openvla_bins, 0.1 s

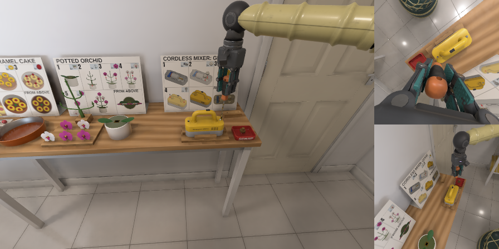R 155 -147 640, 1 78 62, -65 -46 60, 30. Camera 515, 0 -79 -61

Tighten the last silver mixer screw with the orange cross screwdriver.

127 128 128 127 160 153 49
